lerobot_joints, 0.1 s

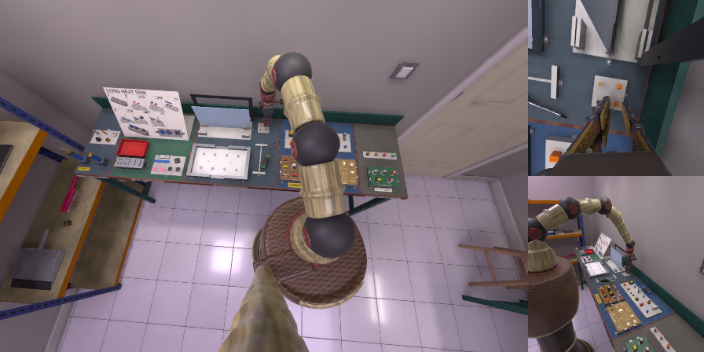R joints 4 63 13 68 0 36 -86, 741 -43 38, 0 0 -100, 99 -14 0, 22. Torso joints 419. Base. Camera 36 176 1050, 34 -10 -93, -27 -96 0
{"j1.pos": 3.6, "j2.pos": 63.3, "j3.pos": 13.0, "j4.pos": 67.6, "j5.pos": 0.4, "j6.pos": 35.5, "j7.pos": -85.8, "grip.pos": 17, "t1.pos": 418.7, "forward.pos": 0.0, "left.pos": 0.0, "turn_left.pos": 0.0}

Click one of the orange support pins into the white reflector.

{"j1.pos": 3.6, "j2.pos": 64.7, "j3.pos": 13.3, "j4.pos": 66.6, "j5.pos": 0.4, "j6.pos": 34.7, "j7.pos": -85.8, "grip.pos": 17, "t1.pos": 418.7, "forward.pos": 0.0, "left.pos": 0.0, "turn_left.pos": 0.0}
